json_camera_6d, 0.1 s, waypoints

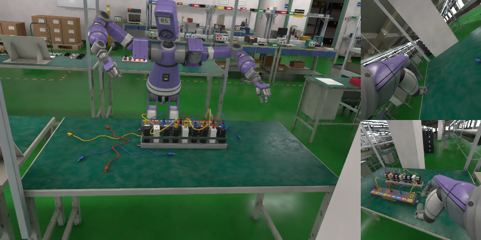R -345 -253 1560, 56 70 44, 15 44 -89, 9, tips 17 30 107, 18 64 108, 6 44 74, -10 40 66. L 521 -117 1656, 17 99 -2, -29 7 96, 11, tips 15 -28 124, 15 -65 126, 7 -43 74, -10 -40 66. Base. Camera 692, 7 -91 -40
{"right": {"position": [-0.345, -0.253, 1.560], "rotation": [0.813, -0.564, -0.146, 0.146, 0.439, -0.886], "gripper": 0.009, "thumb": [0.017, 0.030, 0.107], "index": [0.018, 0.064, 0.108], "middle": [0.006, 0.044, 0.074], "ring": [-0.010, 0.040, 0.066]}, "left": {"position": [0.521, -0.117, 1.656], "rotation": [-0.942, 0.157, -0.296, -0.289, 0.066, 0.955], "gripper": 0.011, "thumb": [0.015, -0.028, 0.124], "index": [0.015, -0.065, 0.126], "middle": [0.007, -0.043, 0.074], "ring": [-0.010, -0.040, 0.066]}, "base": [0.000, 0.000, 0.000]}

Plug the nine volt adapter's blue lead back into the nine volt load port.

{"right": {"position": [-0.345, -0.253, 1.560], "rotation": [0.812, -0.565, -0.146, 0.146, 0.439, -0.886], "gripper": 0.008, "thumb": [0.018, 0.030, 0.107], "index": [0.018, 0.064, 0.108], "middle": [0.006, 0.043, 0.073], "ring": [-0.010, 0.040, 0.065]}, "left": {"position": [0.521, -0.117, 1.655], "rotation": [-0.946, 0.158, -0.283, -0.276, 0.062, 0.959], "gripper": 0.043, "thumb": [0.015, -0.002, 0.126], "index": [0.014, -0.092, 0.127], "middle": [0.007, -0.043, 0.074], "ring": [-0.010, -0.040, 0.065]}, "base": [0.000, 0.000, 0.000]}
